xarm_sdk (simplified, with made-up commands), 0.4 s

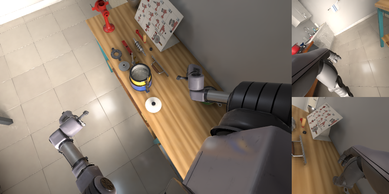R 202 -556 159, 5 -14 -99, 26 -96 14, 41, tips 15 19 124, 23 75 125, 5 75 125, -11 40 66, -27 37 60. L 621 46 123, 0 0 -100, -100 0 0, 96, tips 15 12 123, 26 -105 124, 5 -106 125, -16 -106 122, -40 -102 103. Base. Camera 189 -45 971, 18 -28 -94, -84 -54 0
right.set_servo_cartesian([201.5, -555.9, 159.1, 171.7, -0.8, 15.0])
right.set_gripper_position(366)
right.move_thumb(15.4, 18.6, 124.2)
right.move_index(23.0, 75.1, 124.9)
right.move_middle(5.0, 74.8, 125.3)
right.move_ring(-11.3, 40.0, 66.2)
right.move_little(-27.0, 37.2, 59.7)
left.set_servo_cartesian([621.1, 45.8, 123.3, 180.0, 0.1, -89.9])
left.set_gripper_position(850)
left.move_thumb(15.0, 12.0, 123.1)
left.move_index(25.9, -105.4, 124.4)
left.move_middle(5.0, -106.2, 125.3)
left.move_ring(-16.1, -106.3, 121.7)
left.move_little(-39.7, -102.0, 103.2)
base.move(0.0, 0.0, 0.0)

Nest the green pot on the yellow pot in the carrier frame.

right.set_servo_cartesian([100.4, -565.5, 128.0, 172.1, -0.6, 12.7])
right.set_gripper_position(369)
right.move_thumb(15.4, 18.3, 124.2)
right.move_index(22.8, 75.1, 124.9)
right.move_middle(5.0, 75.0, 125.3)
right.move_ring(-11.3, 40.2, 66.8)
right.move_little(-27.1, 37.1, 59.7)
left.set_servo_cartesian([621.1, 45.9, 123.4, 180.0, 0.2, -89.9])
base.move(0.0, -0.2, 0.0)
